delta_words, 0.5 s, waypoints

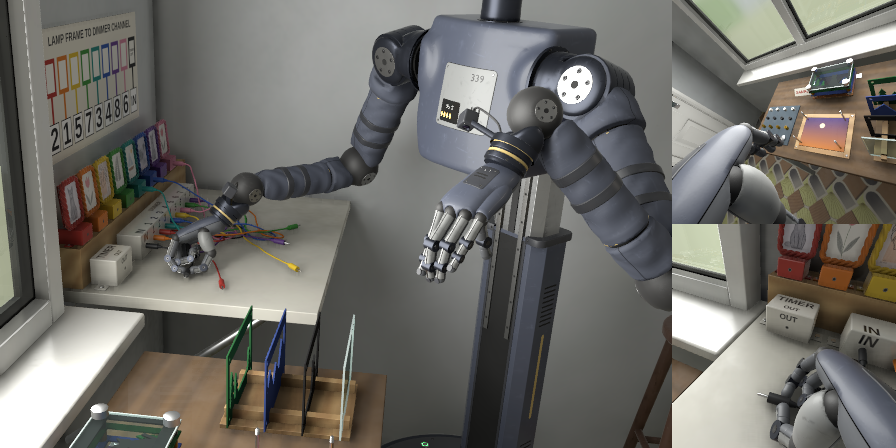R -277 645 1436, -2 86 -50, -100 0 4, 0, tips 18 35 106, 19 56 108, 7 43 65, -10 41 58, -22 40 52. L 184 386 952, 0 100 0, 79 0 61, 96, tips 15 12 123, 21 -106 124, 4 -106 125, -13 -107 122, -28 -104 102. Base. Camera 646, 2 34 94, 100 -5 0

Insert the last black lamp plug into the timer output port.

R left 14 up 24 near 8 cw 24 tipright 2t501504498i501496498m500501499r500502499l500501499 L right 0 B500500500
